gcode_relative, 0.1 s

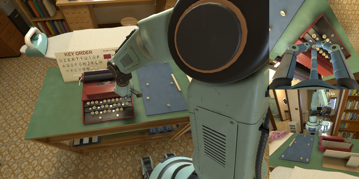R 379 205 942, 4 -1 -100, -30 95 -2, 13, tips 0 -13 147, 13 7 147, -14 8 147. Base. Head -8 56. Camera 43 200 1515, 55 -8 -83, -14 -99 0

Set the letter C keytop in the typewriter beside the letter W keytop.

G91 G1 X-7.1 Y15.0 Z0.1 A-0.1 B-0.3 C1.1 S0.0
M100 (middle) 1.0 -0.1 -0.1
